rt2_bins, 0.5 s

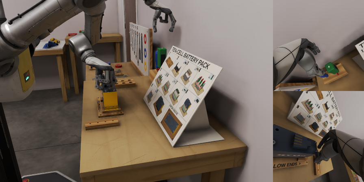R 461 -143 113, -4 -33 -94, 87 -48 13, 5, tips 17 35 122, 19 67 124, 7 47 79, -11 43 71. L 802 109 326, 1 3 -100, -100 -1 -1, 69, tips 12 -8 134, 26 -93 135, 7 -94 135, -11 -44 71. Base. Camera 419 -1038 448, 18 91 -36, 98 -21 -2

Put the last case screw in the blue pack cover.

0 128 128 153 128 128 128 241 128 128 128 128 128 128 128 128 129 128 128 128 128 128 128 128 128 128 84 128 128 128 128 128 128 128 128 128 128 128 128 128 128 128
